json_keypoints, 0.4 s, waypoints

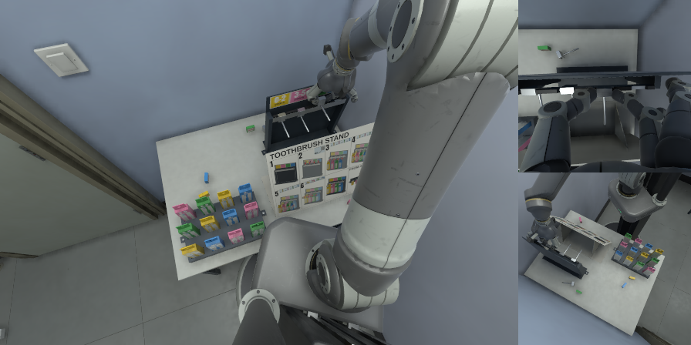R 625 90 276, 26 9 -96, 47 -88 4, 24, tips 0 -25 176, 30 108 169, 0 22 178, -30 108 169. Base. Head 14 64. Camera 0 172 881, 42 10 -90, 24 -97 0
{"arm": {"points": [594.0, 78.8, 390.9, 614.5, 109.4, 274.6, 635.4, 70.5, 276.5], "thumb": [0.0, -25.1, 176.1], "index": [30.3, 107.8, 169.3], "middle": [0.0, 22.4, 177.9], "ring": [-30.3, 108.4, 169.2]}, "base": [0.0, 0.0, 0.000], "head": [0.243, 1.122]}

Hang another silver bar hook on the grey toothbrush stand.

{"arm": {"points": [593.1, 78.8, 382.9, 617.3, 103.0, 266.9, 631.2, 77.1, 268.2], "thumb": [0.0, -22.3, 175.2], "index": [30.3, 108.7, 169.1], "middle": [0.0, 17.6, 176.7], "ring": [-30.3, 108.3, 169.3]}, "base": [0.2, 0.0, 0.001]}
